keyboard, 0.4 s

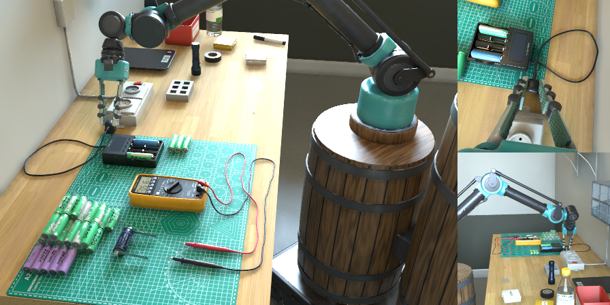R -325 750 1266, -7 88 -48, -99 1 15, 23. Camera 813, 1 56 83, 100 -1 0

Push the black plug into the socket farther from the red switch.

> d5 r53 w24 x23
